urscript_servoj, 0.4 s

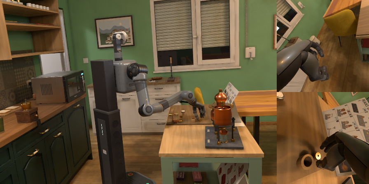R joints -13 15 13 113 12 -65 -12, 453 -457 832, 0 -22 -98, 100 -2 1, 38, tips 17 20 123, 26 74 125, 6 73 124, -13 40 66. L joints 10 37 10 126 39 -97 13, 521 351 1056, 0 0 -100, -100 9 0, 17, tips 17 -23 108, 26 -69 109, 6 -44 75, -13 -40 67. Torso joints 700. Base. Camera -1165 -1654 1464, 63 75 -20, 75 -65 -8
servoj([-0.2264, 0.2533, 0.2303, 1.9799, 0.2155, -1.1327, -0.2122]) # right
rq_move(155) # right
set_thumb([0.017, 0.020, 0.123]) # right
set_index([0.026, 0.074, 0.125]) # right
set_middle([0.006, 0.073, 0.124]) # right
set_ring([-0.013, 0.040, 0.066]) # right
servoj([0.1794, 0.6541, 0.1707, 2.1992, 0.6864, -1.6930, 0.2310]) # left
rq_move(210) # left
set_thumb([0.017, -0.023, 0.108]) # left
set_index([0.026, -0.069, 0.109]) # left
set_middle([0.006, -0.044, 0.075]) # left
set_ring([-0.013, -0.040, 0.067]) # left
set_torso([0.700])
set_base([0.000, 0.000, 0.0000])

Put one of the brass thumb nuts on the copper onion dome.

servoj([-0.2255, 0.2370, 0.2135, 1.9284, 0.1842, -1.0851, -0.2062]) # right
rq_move(183) # right
set_thumb([0.017, 0.024, 0.123]) # right
set_index([0.025, 0.067, 0.125]) # right
set_middle([0.006, 0.066, 0.124]) # right
set_ring([-0.013, -0.040, 0.066]) # left
